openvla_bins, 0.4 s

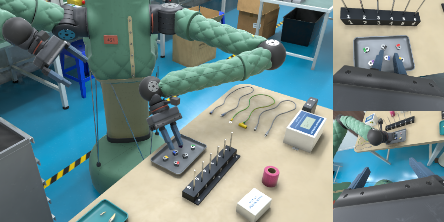R -299 -133 1071, 79 55 29, -29 74 -60, 110. L 31 114 1113, 40 92 -5, -80 32 -50, 27. Camera 751, 0 -84 -55

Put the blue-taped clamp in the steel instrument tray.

128 128 128 128 128 128 255 112 81 124 128 129 128 162
